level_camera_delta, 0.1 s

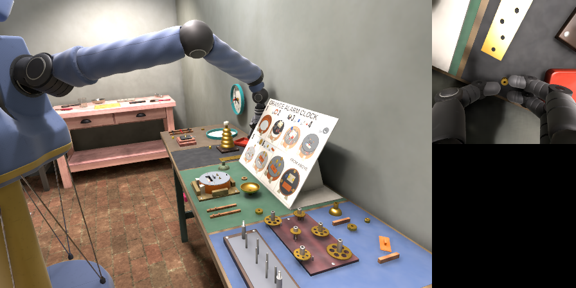R 209 470 1314, 5 100 5, -67 0 74, 12, tips 0 -18 159, 15 17 160, -15 16 160. Base. Camera 1281, -2 32 95, 100 6 0

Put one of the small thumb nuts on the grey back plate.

R500505500500500500501t500500500i500500500m500500500 B500500500
